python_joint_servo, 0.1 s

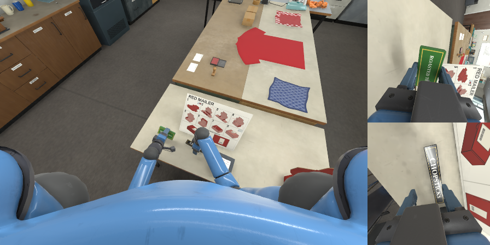R joints -21 -4 97 0 -93 -36, 388 -95 865, 0 0 -100, 84 -54 0, 66. L joints -14 -21 106 2 -30 74, 466 115 930, 79 -21 -57, 48 -38 79, 54. Torso joints 810. Base. Head 0 60. Camera 95 0 1719, 50 0 -87, 0 -100 0
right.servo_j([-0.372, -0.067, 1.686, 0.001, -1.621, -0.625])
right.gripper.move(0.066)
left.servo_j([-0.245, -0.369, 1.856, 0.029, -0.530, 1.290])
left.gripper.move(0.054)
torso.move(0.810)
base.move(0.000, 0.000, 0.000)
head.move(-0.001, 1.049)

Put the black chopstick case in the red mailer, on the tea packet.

right.servo_j([-0.331, -0.020, 1.653, 0.001, -1.633, -0.693])
left.servo_j([-0.247, -0.370, 1.856, 0.028, -0.528, 1.292])
left.gripper.move(0.044)
